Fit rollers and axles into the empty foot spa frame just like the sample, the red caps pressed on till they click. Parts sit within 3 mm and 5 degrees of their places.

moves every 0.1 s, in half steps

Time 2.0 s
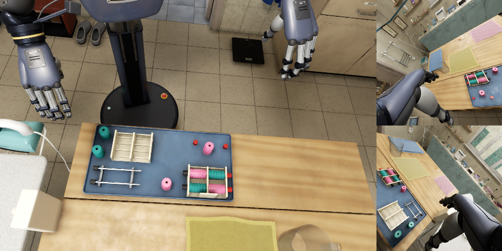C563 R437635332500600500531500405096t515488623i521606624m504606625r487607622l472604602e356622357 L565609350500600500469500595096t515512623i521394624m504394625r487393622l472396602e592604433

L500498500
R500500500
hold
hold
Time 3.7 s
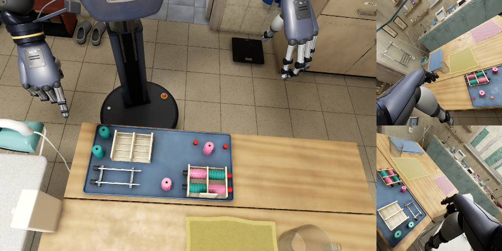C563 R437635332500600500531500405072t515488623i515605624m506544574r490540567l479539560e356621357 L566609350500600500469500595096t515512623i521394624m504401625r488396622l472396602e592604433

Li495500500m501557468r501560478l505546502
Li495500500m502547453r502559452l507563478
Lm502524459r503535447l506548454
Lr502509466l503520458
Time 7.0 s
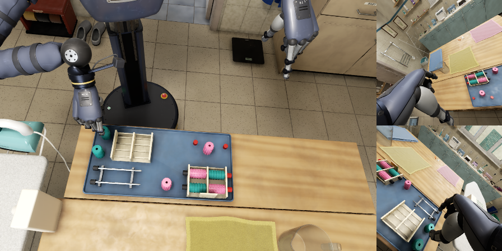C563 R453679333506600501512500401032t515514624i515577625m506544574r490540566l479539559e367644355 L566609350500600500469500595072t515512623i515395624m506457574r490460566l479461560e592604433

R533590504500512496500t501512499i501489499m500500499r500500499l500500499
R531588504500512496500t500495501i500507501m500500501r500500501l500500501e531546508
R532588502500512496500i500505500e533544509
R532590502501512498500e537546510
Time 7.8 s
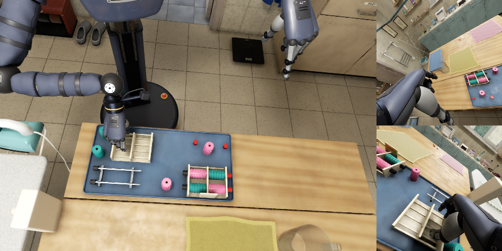C563 R466713334510599500496500400032t515514625i515579625m506544574r490540566l479539560e381662359 L566610350500600500469500595072t515512623i515395624m506457574r490460566l479461560e592604433

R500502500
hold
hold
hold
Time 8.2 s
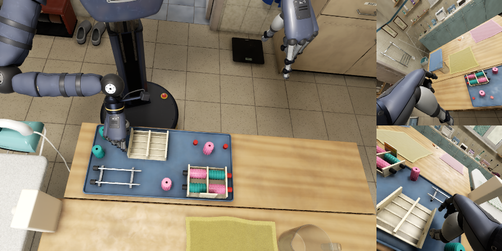C563 R466713334510599500496500400032t515514625i515579625m506544574r490540566l479539560e381662359 L566609350500600500469500595072t515512623i515395624m506457574r490460566l479461560e592604433

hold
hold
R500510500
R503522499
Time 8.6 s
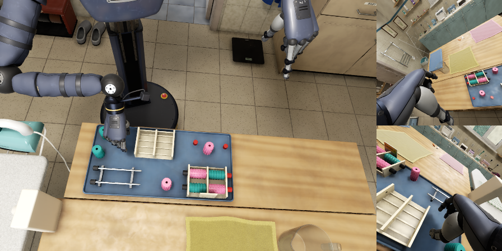C563 R466714334510599499496500400032t515514625i515579625m506544574r490540566l479539560e381662360 L566609350500600500469500595072t515512623i515395624m506457574r490460566l479461560e592604433

R505534498
R508538497
R518528498
R529512498
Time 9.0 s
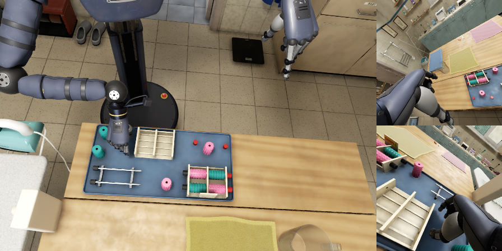C563 R468721333510599500496500400032t515514625i515579625m506544574r490540566l479539560e383666361 L565609350500600500469500595072t515512623i515395624m506457574r490460566l479461560e592604433

R535502499
R533500498
R532500500e532500491
R532498500
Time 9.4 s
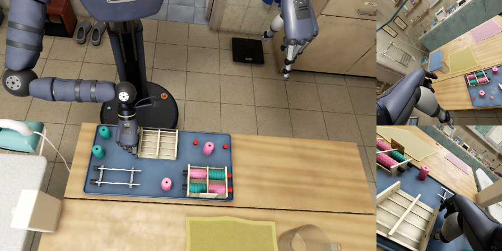C563 R476721333510599500496500400032t514514625i515579625m506544574r490540566l479539560e391667360 L565609350500600500469500595072t515512623i515395624m506457574r490460566l479461560e592604433

R524500499t501500499
R515500500
hold
hold
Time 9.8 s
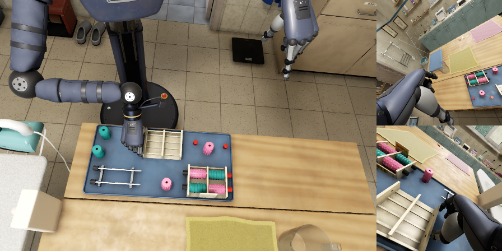C563 R480721333510599500496500400032t514514624i515579625m506544574r490540566l479539560e394667359 L566609350500600500469500595072t515512623i515395624m506457574r490460566l479461560e592604433

hold
hold
R500500500
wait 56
R497486501 L497520497500502506500t500493502i500513502
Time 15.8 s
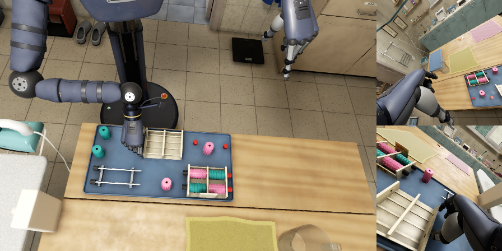C563 R480721333510599500496500400032t515514624i515579625m506544574r490540566l479539560e394667359 L566609350500600500469500595072t515512623i515395624m506457574r490460566l479461560e592604433

R492468499 L492544493499506513500t500488502i500517502
R480454490501500498500 L487570489498510521500t500489501i500516501
R465448480500500494500 L484588485498514527500t500489500i500511500
R445458461500500489500 L483598483499514530500t500491500i500510500
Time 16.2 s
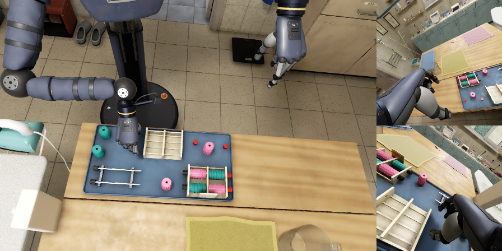C563 R475712330513599499496500400032t515514624i515579625m506544574r490540566l479539560e389664358 L563624348485599500476497597049t515499625i515413626m506457574r490460566l479461560e594612437

R427474445500498485500e407460506 L481598482499514530500t500490500i500504500
R417482439500498483500e402456515 L481596482498514527500t500489500i500504500
R415480436500500483500e408456521 L481596482498514527500t500495500i500507500r500500499
R418480440498500482500e417458525 L481598482497514529500t501477497i502527495m500500497r500499498l500499498
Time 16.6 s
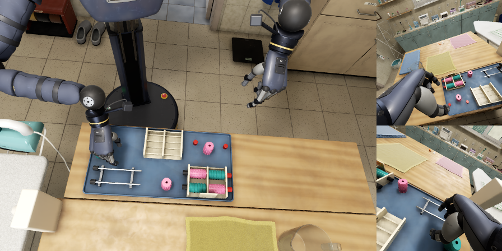C563 R461708319523597500497500400032t515514624i515579625m506544574r490540566l479539560e368655361 L558642344467594501486494599036t515489625i515419626m506457574r490460566l479461560e595622441

R424482442498500482500e427458527 L483600483497514529500t500498500i500501500m500499500r500499500l500499500e496540505
R444488456499500487500 L483600483497514529500i500493500r500500501l500500501e494540500
R467492474500500494500 L484598481497514529500
R485498488 L484600481499514530500
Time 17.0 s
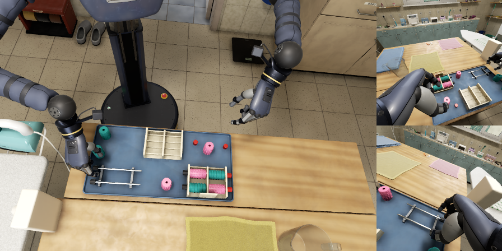C563 R446704308534594499497500400032t515514624i515579625m506544574r490540566l479539560e357648365 L553667340445583505501494600030t515485625i515422625m506456574r490460566l478461560e593632440

L484600481499514530500
L481600482498514527500
R501500503 L481598482498514527500
L480598481498514527500
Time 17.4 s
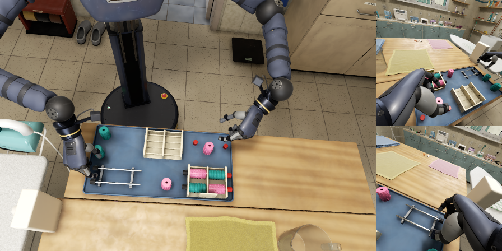C563 R446704308534594499497500400032t515514624i515579625m506544574r490540566l479539560e357648365 L549688336429569512513496599032t515486625i515421625m506456574r490460566l478461560e586647433

L481594482498514527500
L485570488498510521500
L492542493498504510500
R500498500499500497500 L497518497
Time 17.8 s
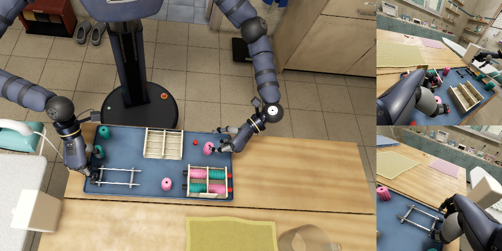C563 R446704307534594499497500400032t515514624i515579625m506544574r490540566l479539560e357648365 L545704333420558517520500598032t515486625i515421625m506456574r490460566l478461560e576658424

R499498502 L499504502500500500500
hold
R500500500
L501502498
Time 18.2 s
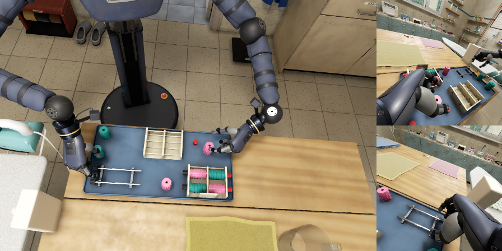C563 R446704308535594499497500400032t515514624i515579625m506544574r490540566l479539560e356648366 L545704333420557517520500598032t515486625i515421625m506456574r490460566l478461560e576659423

L500512500
L500524500e493502491
L500540500
L501550498
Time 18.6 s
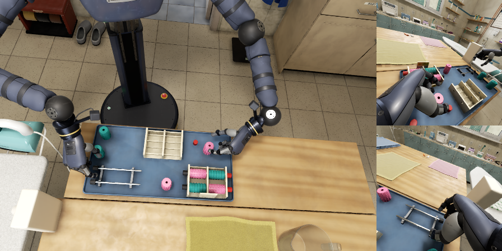C563 R446704308535594499497500400032t515514624i515579625m506544574r490540566l479539560e356648366 L545709333420557517520500598032t515486625i515421625m506456574r490460566l478461560e574660421

L500558500
L500554500
L500540500
L500522500
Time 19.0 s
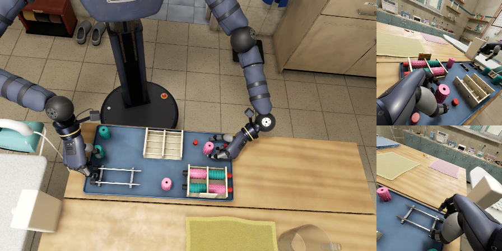C563 R446704307535594499497500400032t515514624i515579625m506544574r490540566l479539560e356648366 L545721333420557517520500598032t515486625i515421625m506456574r490460566l478461560e567663416

L500508500
L500502500
hold
hold
L500502500t500493499i500505500
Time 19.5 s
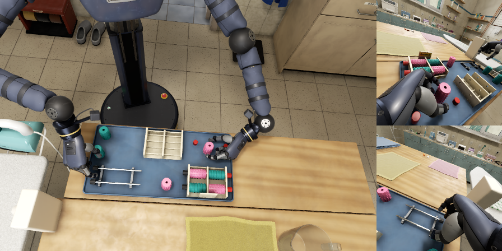C563 R446704308535594499497500400032t515514624i515579625m506544574r490540566l479539560e356648366 L545722333420557517520500598032t515486625i515421625m506456574r490460566l478461560e566664416

hold
L498502499500502500500t500494500
Lt500496500i500504500
Li500504500
